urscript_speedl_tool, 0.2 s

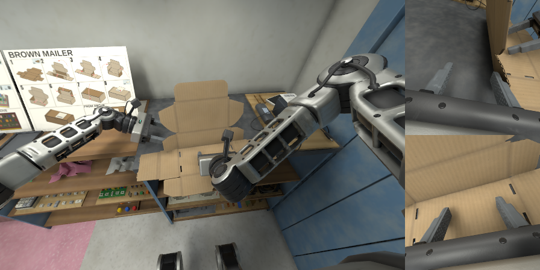R 36 397 294, -10 61 78, 99 0 12, 80. L -129 383 377, 89 45 10, 10 1 -99, 68. Base. Camera 1235, 0 72 70, 100 0 0

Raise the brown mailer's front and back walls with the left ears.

speedl(in_tool([0.000, 0.000, 0.000, 0.00, 0.00, 0.00]), a=5) # right
rq_move(69) # right
speedl(in_tool([0.024, 0.115, -0.011, 0.00, 0.00, 0.00]), a=5) # left
rq_move(97) # left
set_base([0.000, 0.000, 0.00])
